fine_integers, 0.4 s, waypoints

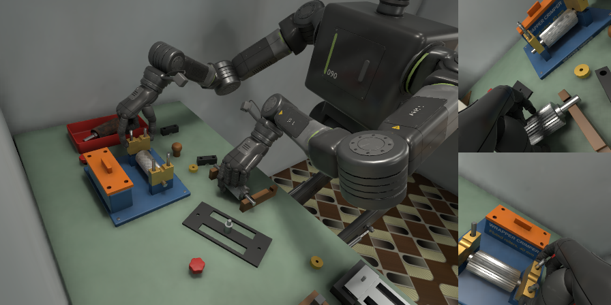R 586 -163 88, -2 15 -99, 99 16 0, 35, tips 15 13 124, 16 80 125, 7 45 62, -10 42 56, -22 42 51. L 387 19 29, 0 5 -100, -99 -16 0, 35, tips 15 -13 124, 15 -81 125, 6 -44 75, -10 -40 67, -21 -39 59. Base. Camera 726 466 544, -45 -66 -60, -87 47 14
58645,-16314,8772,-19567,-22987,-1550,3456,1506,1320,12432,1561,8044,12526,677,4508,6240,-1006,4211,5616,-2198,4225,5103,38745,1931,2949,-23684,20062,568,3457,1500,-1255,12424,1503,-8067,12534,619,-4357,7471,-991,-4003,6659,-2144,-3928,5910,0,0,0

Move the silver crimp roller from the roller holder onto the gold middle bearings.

58658,-16272,7966,-19579,-22985,-1559,1930,1699,3302,12130,1701,6068,12208,673,4428,6292,-1006,4311,5516,-2161,4226,5087,38771,1923,2984,-23684,20061,574,3470,1467,-1235,12423,1506,-8088,12536,620,-4349,7412,-994,-4007,6676,-2122,-3899,5891,21,64,2
